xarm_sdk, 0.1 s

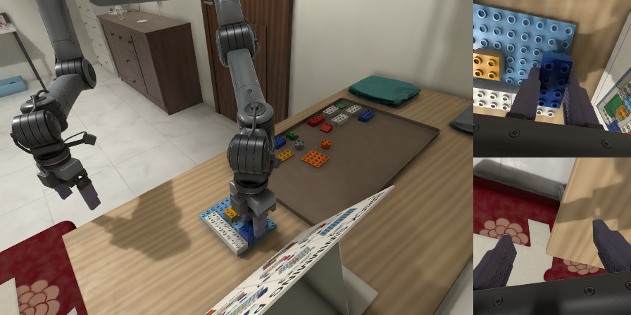R 483 -180 78, 0 0 -100, 50 87 -1, 94. L 612 252 45, 0 0 -100, 83 56 0, 30. Base. Camera 1018 210 560, -79 3 -61, 10 99 -7
right.set_servo_cartesian([482.8, -179.9, 78.2, -179.7, -0.1, 150.0])
right.set_gripper_position(850)
left.set_servo_cartesian([612.3, 251.9, 44.5, -179.8, -0.2, 124.0])
left.set_gripper_position(275)
base.move(0.0, 0.0, 0.0)

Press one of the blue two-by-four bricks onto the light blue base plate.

right.set_servo_cartesian([482.7, -180.0, 78.4, -179.7, -0.1, 150.0])
left.set_servo_cartesian([613.1, 250.8, 31.6, -179.8, -0.1, 123.9])
left.set_gripper_position(202)
base.move(0.1, 0.0, 0.0)
